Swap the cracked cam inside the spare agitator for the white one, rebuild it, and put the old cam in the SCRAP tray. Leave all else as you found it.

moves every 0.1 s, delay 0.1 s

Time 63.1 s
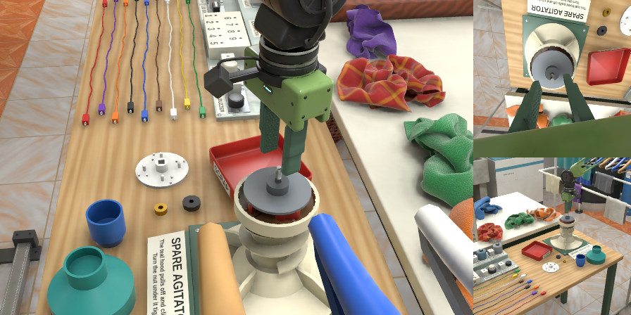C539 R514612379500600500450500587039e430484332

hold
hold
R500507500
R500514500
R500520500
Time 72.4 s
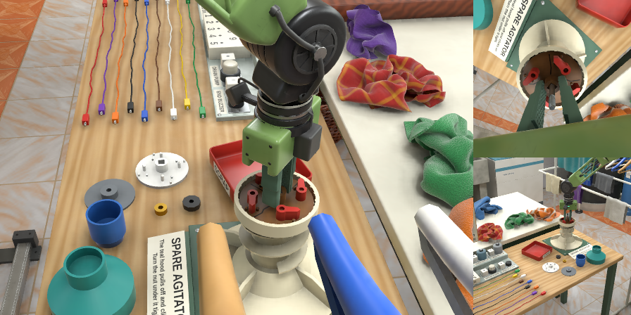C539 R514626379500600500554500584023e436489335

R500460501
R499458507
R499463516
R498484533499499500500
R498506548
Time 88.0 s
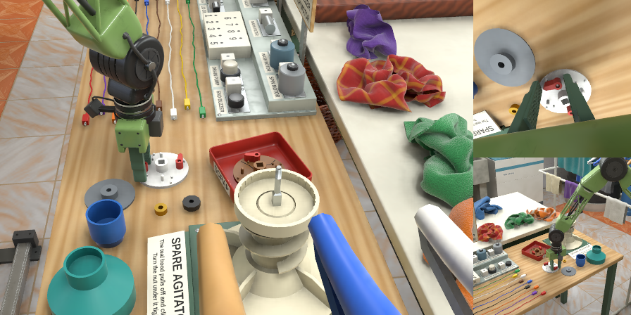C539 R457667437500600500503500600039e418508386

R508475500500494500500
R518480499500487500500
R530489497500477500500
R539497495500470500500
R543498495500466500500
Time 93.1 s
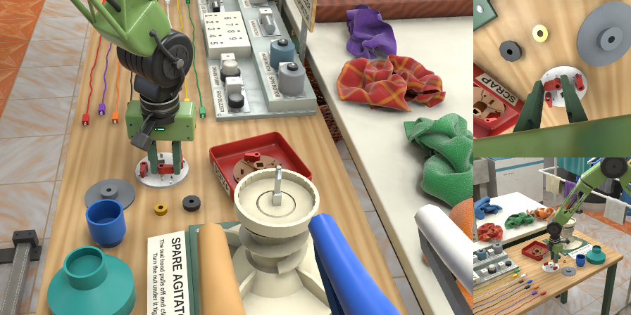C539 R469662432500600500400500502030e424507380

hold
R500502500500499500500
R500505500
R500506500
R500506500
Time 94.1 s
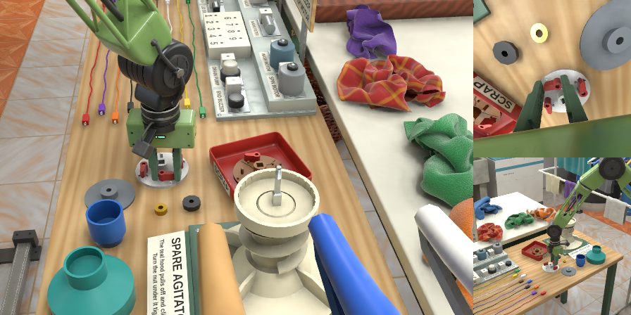C539 R469667432500600500400500502030e425509381

hold
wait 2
R500500500500500500510
R500500500500500500509
hold
hold
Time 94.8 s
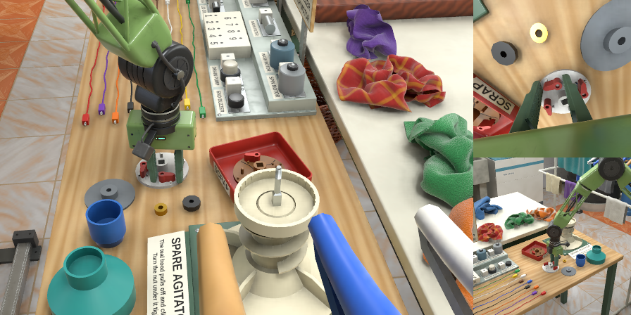C539 R469667432500600500400500502040e426510382

R500495500
R500486500
R507478502
R519475507
R534480512
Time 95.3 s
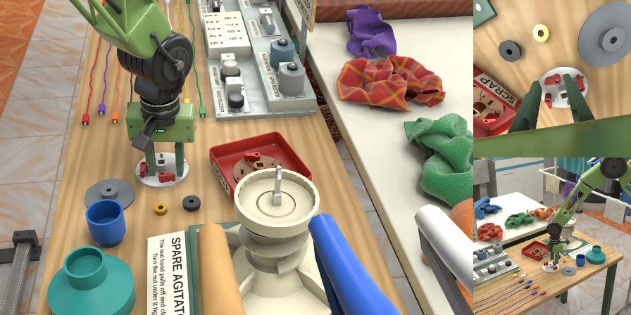C539 R470662433500600500400500501039e424507380

R546488516
R553496519500501500500
R555499520
R553499519
R548502517
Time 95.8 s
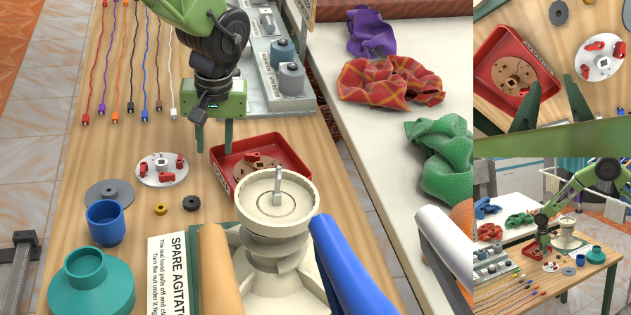C539 R494656441499600500400499503039e434515380

R535507512500501499500
R517514506
R504514503
R500508501
hold
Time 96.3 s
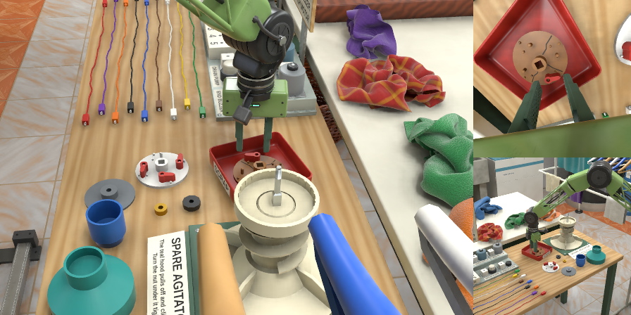C539 R509661446500600499400500503039e443526383

hold
hold
R500506500500498500500
R499512500501497500500
R499515500
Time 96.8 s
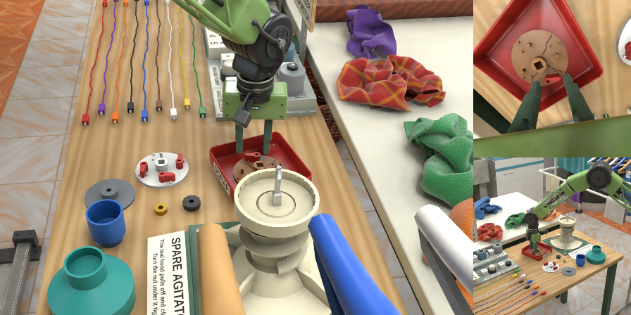C539 R508662446500600500400500502039e444527383

R500511500
R500506500
hold
hold
R500500500500500500489
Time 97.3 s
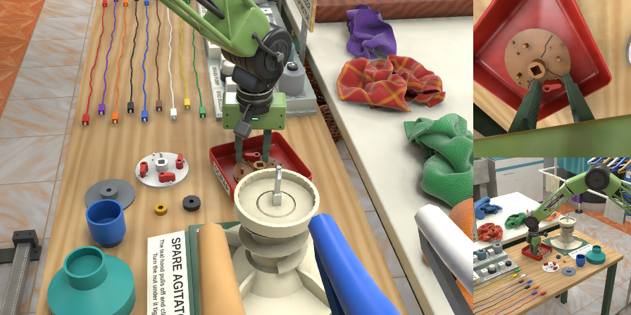C539 R508666446500600500400500501039e445529384

hold
hold
hold
hold
hold
R500490500
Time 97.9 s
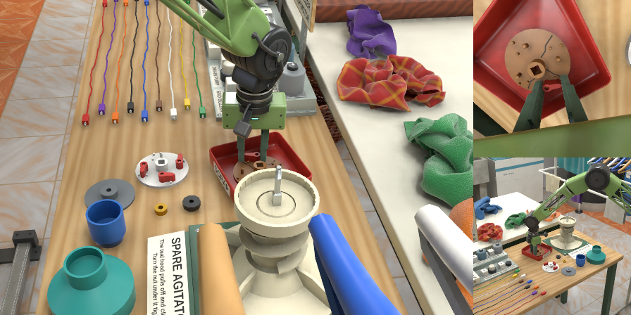C539 R508666446500600500400500501030e445529384

R497479500
R484475500
R468480502
R452489503
R443496503499501500500
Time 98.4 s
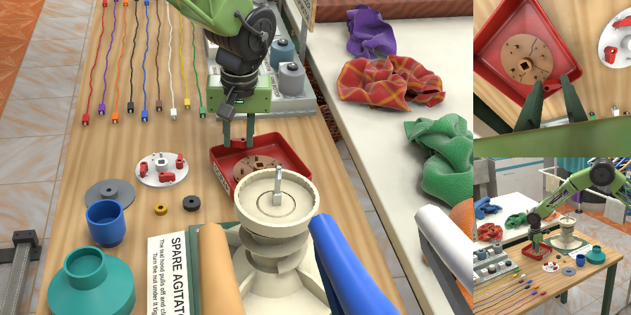C539 R496657447500600501400500501030e435518383

R439500503
R439500503
R442501503
R449505503
R469512502
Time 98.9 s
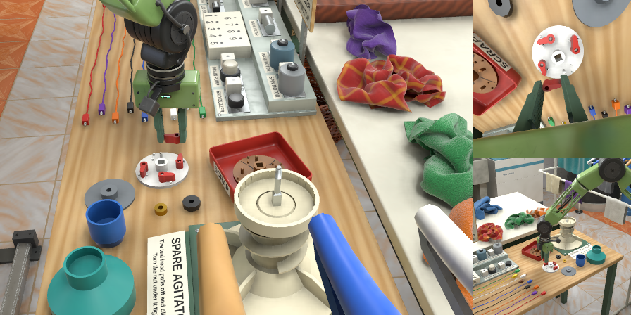C539 R465658449501600500400501502030e418509387

R488517500
R498514500
R500504500
hold
hold
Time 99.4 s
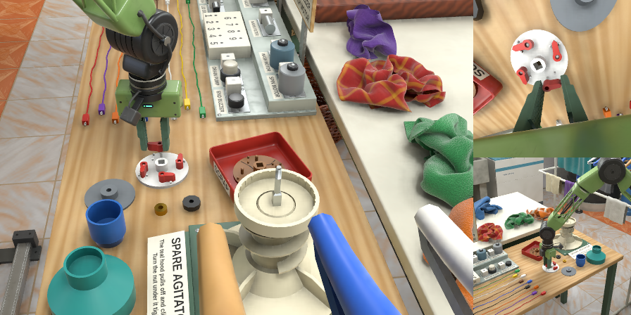C539 R462662449500600500400500502030e418511389

hold
R500502500
R500505500500501500500
R500506500
R500506500
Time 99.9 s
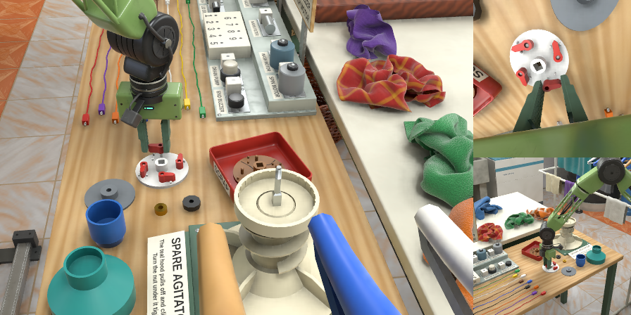C539 R462664449500600500400500503030e419512389

R500506500
R500506500
R500505500
R500505500
R500504500
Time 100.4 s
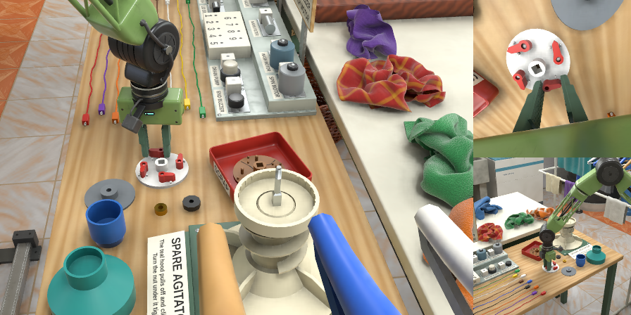C539 R462667449500600500400500502030e419513390

hold
hold
R500500500500500500509
hold
hold
hold
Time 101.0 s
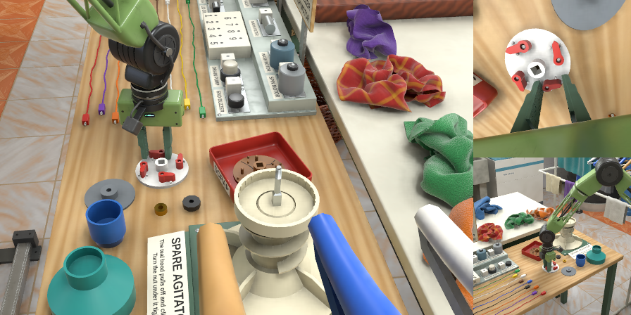C539 R462667449500600500400500502039e420514391

R500498500
R500490500
R500482499500502500500
R501483498500513500500
R502490496500526500497
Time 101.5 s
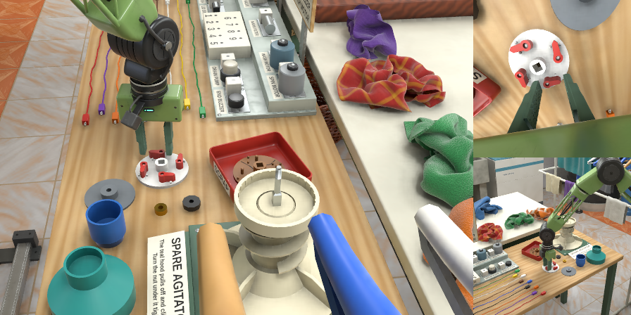C539 R462662449500600500400500506039e418510388

R502495496500534500500
R502497495500538500500
R502499495500540500500
R502499495500540500500
R502499495500540500500
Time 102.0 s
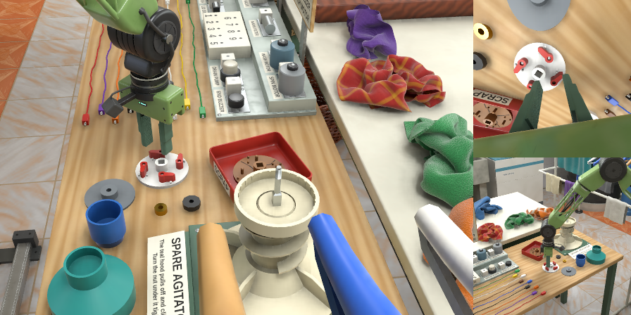C539 R463660446500600500420500560036e418509387

R503499494500540500497
R503499494500540500500
R502499495500540500500
R502499495500540500500
R503499495500540500500
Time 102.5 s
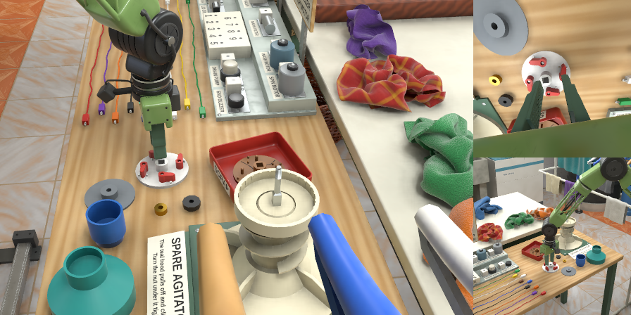C539 R464660443500600500489500599033e419507384

R503499495500540500500
R502500495500538500500
R501504496500528500500
R500508497500517500500
R500507499500508500500
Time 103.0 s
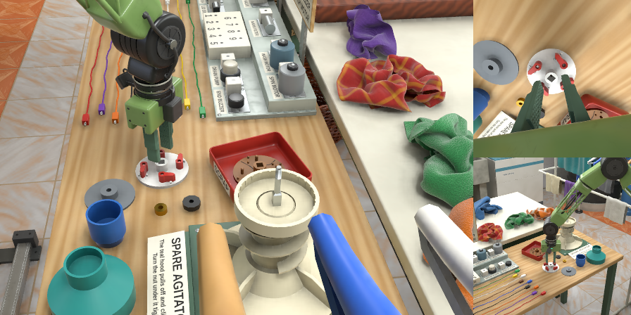C539 R466660441500600500546500589033e420507383

hold
hold
R500501500
hold
hold
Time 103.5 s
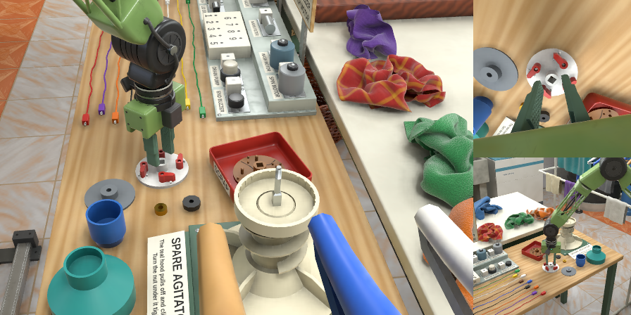C539 R466662441500600500553500585033e421508384

R500506500
R500512500
R500514500
R499510500
R499506500
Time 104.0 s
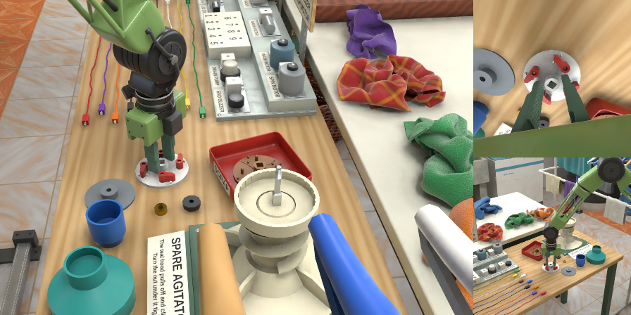C539 R465667441500600500553500585033e422511386

R500502501
hold
R500500500500500500486
hold
R500500500
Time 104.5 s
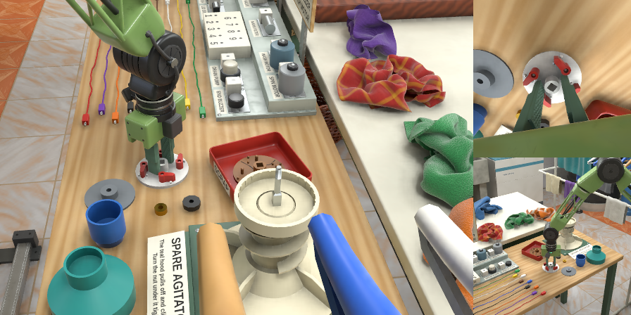C539 R465667441500600500553500585024e423511386

hold
hold
hold
R500488500
R502476498
R509465489
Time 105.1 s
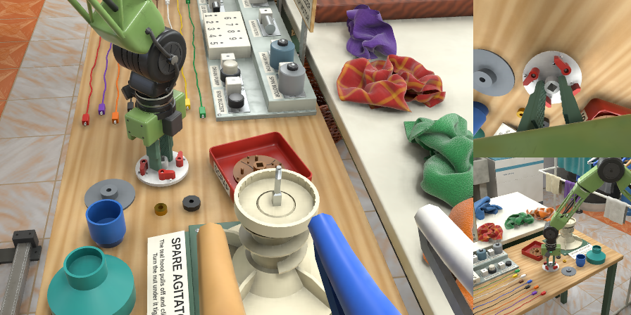C539 R466662441500600500552500585023e421508384

R517462478
R524459469
R528459465
R530460463
R530460463
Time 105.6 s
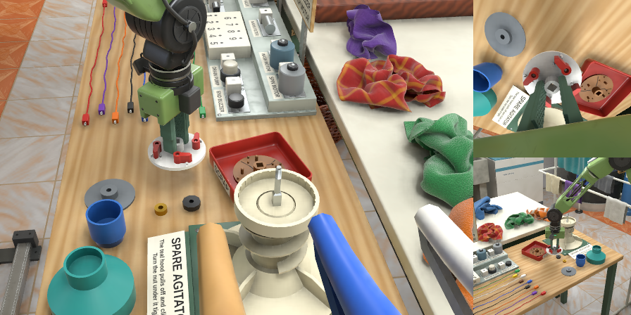C539 R478641425500600500553500585023e422496366

R529461463500501500500
R529461464
R530461463
R530461463
R530461463
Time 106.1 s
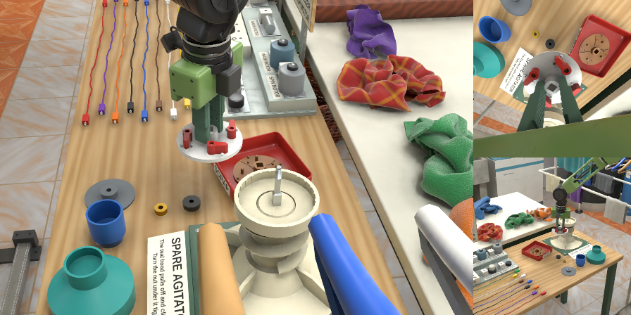C539 R492623407500600501553500585023e422487351

R530462462
R532466460
R533473459499501500500
R532484462
R527496466
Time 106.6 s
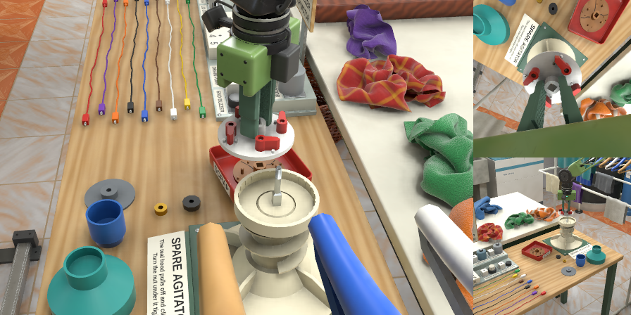C539 R508605386499600500554500584023e424482335

R516509480
R506516493
R500513500500500499500
R500505500
hold
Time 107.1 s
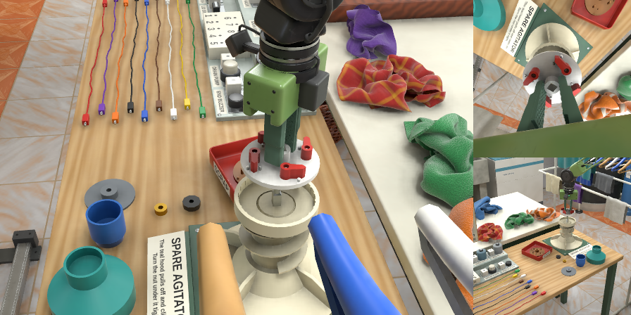C539 R514609378500600500554500584023e429483332

hold
hold
hold
R500508500
R499517500500499500500
R500522500
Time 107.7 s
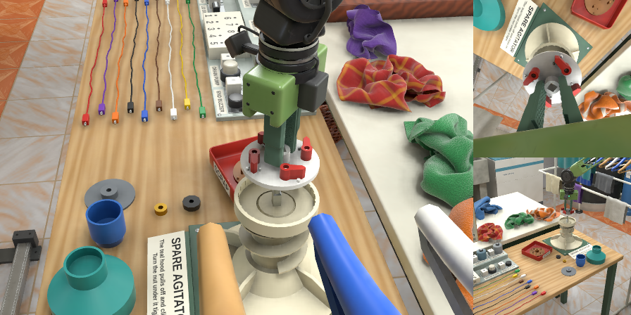C539 R514610378500600500554500584023e429484332

R500521500
R500518500
R500515500
R500511500
R500510500
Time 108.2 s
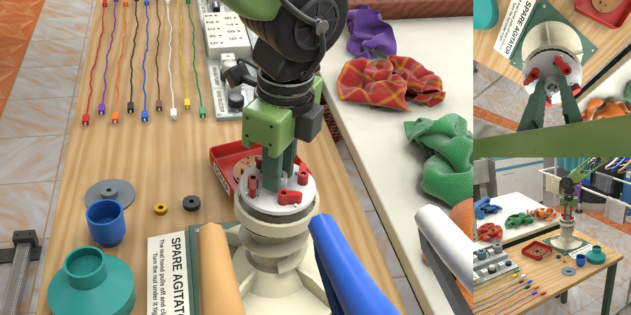C539 R514622379500600500553500585023e434488335

R500509500
R500508500
R500508500
R500508500
R500506500
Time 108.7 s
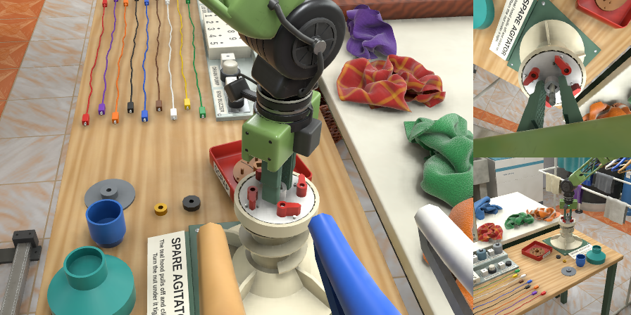C539 R514626379500600500553500585023e436489336

hold
hold
R500500500500500500510
R500500500500500500509
hold
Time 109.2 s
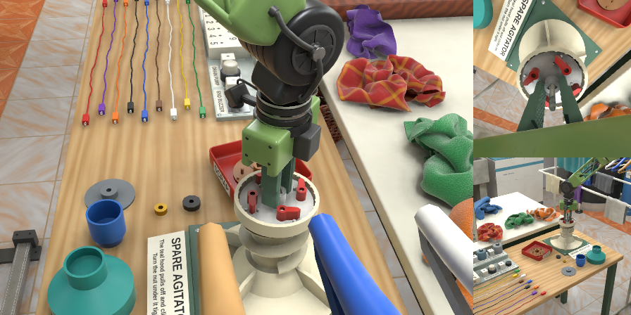C539 R514627378500600500553500585027e436490336

hold
R500498500
R500489500
R500478500
R498463501500499500500
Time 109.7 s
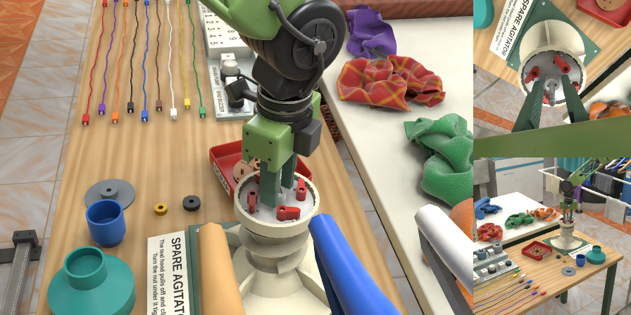C539 R514624378500600500553500585032e436489335

R496457503500498500503
R486471508500494500500
R476494515500489500500
R465514522500485500500
R459524525500482500500
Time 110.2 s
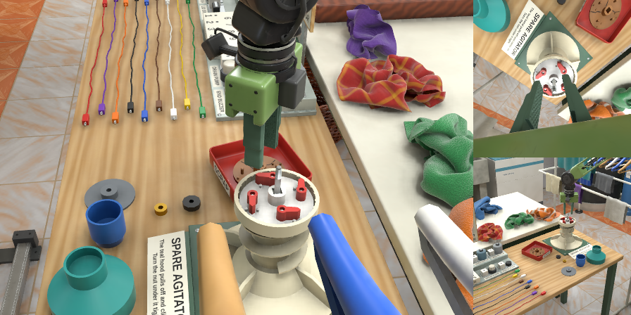C539 R507612383500600500543500590035e426482334

R456530527500481501500
R455532528500480501503
R454532529500480500500
R453531529500480500500
R453531528500479500500
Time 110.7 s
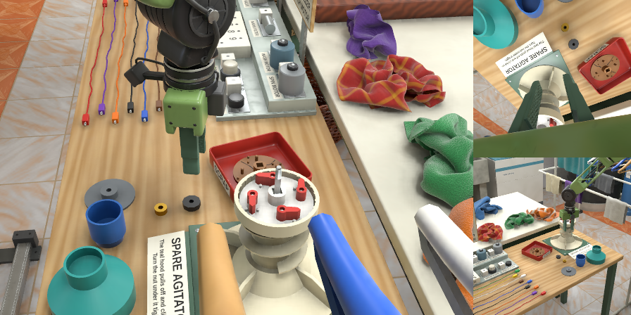C539 R481630400500600500505500600038e419484348

R454532528500479500500
R454531528500480500500
R454531529500480501500
R454531528500480501500
R456532527501481500500
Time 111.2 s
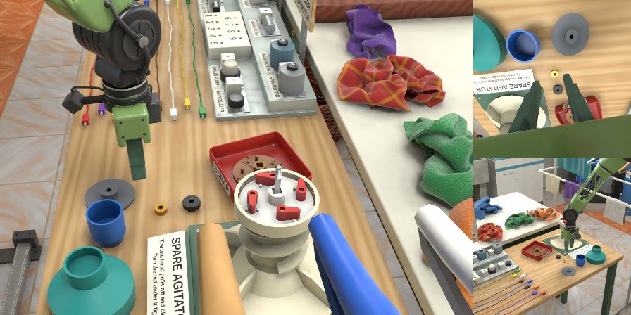C539 R456647415500600499467501594038e412489365

R463531522501484500500
R473530517500488501500
R485527509500493501500
R494523503
R500513500
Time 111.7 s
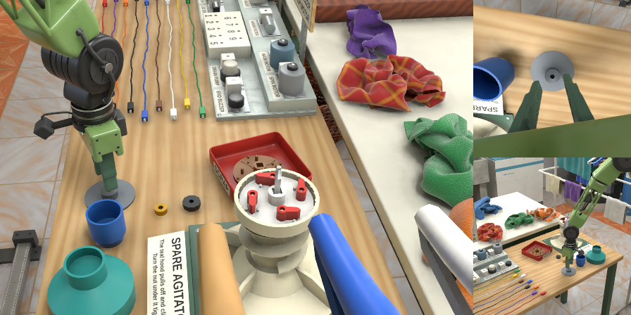C539 R444662423500600500450500587038e411497378

R500505500
hold
hold
R501506500
R501511500
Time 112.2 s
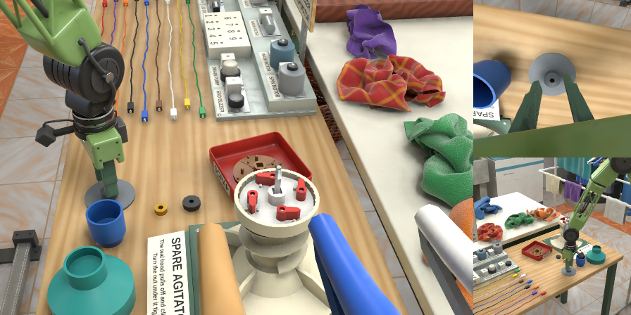C539 R444663423500600500450500587038e412498378

R500513501
R499510500
R500507500
hold
hold
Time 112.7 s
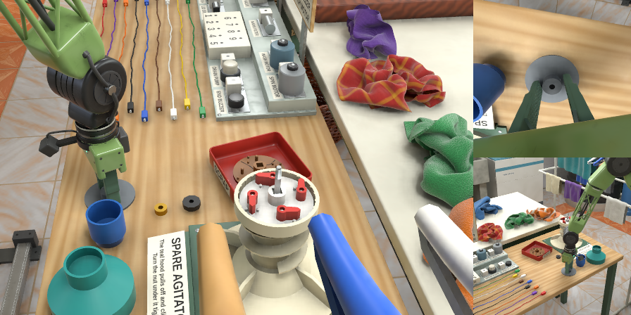C539 R444669423500600500450500587038e414502381

R500499500500500500485
hold
hold
hold
hold
hold
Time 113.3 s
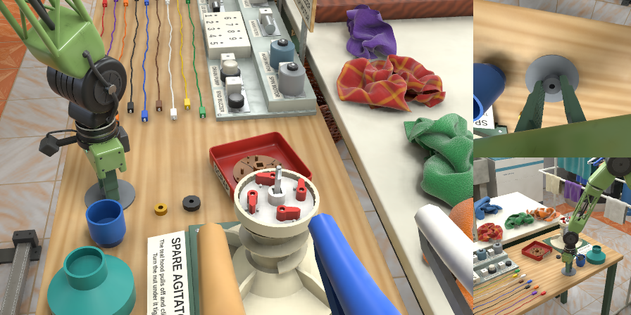C539 R444668423500600500450500587027e414501381

R500490500
R501479499
R506465496
R513458493
R522456486
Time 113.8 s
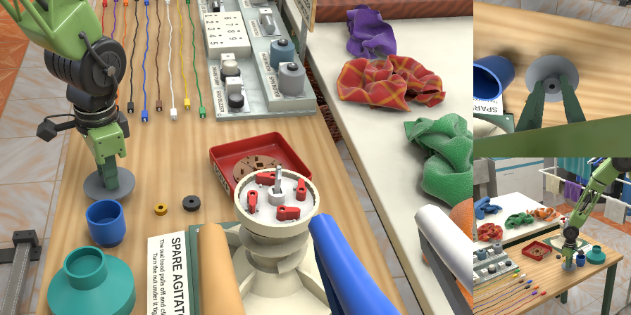C539 R446658422500600500450500587027e411496376

R531459480
R538463477
R540466476
R541469475
R542469475
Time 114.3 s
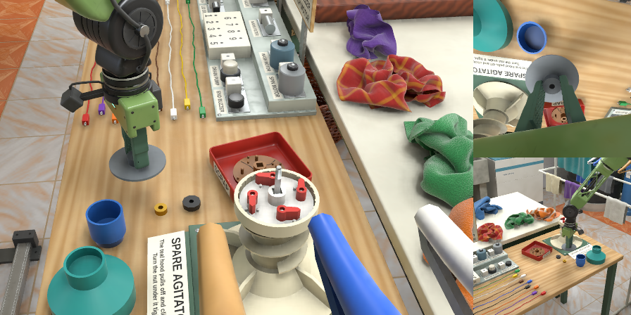C539 R464637411499600500450499587027e412486359

R541468474
R541469474
R541469475
R541469475
R541468475
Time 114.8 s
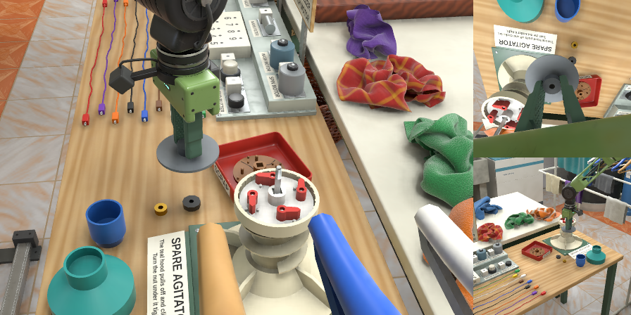C539 R487619395499600500450499587027e418480342

R542469475
R543472474
R543477474
R539488477
R532500481
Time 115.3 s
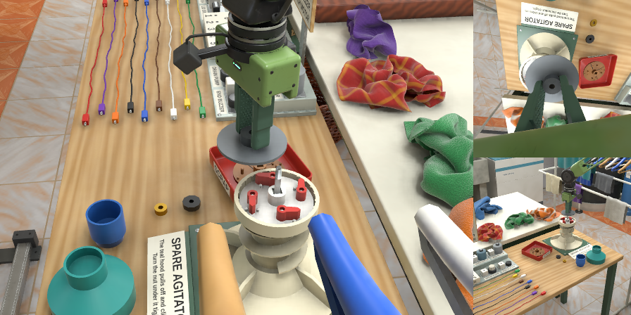C539 R509606382499600500450499587027e425481332

R519511489
R507516496
R500512500
hold
hold
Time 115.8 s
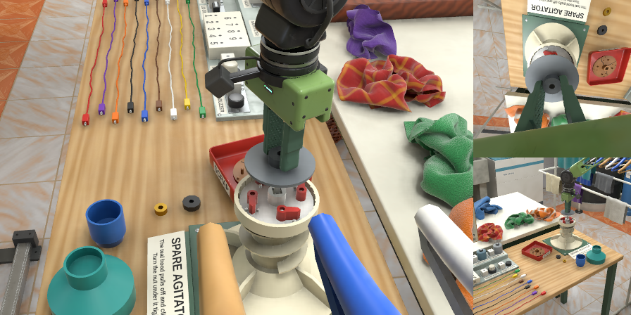C539 R514611379500600500450500587027e430484332

hold
hold
R500502500
R500504500
R500505500
R500504500
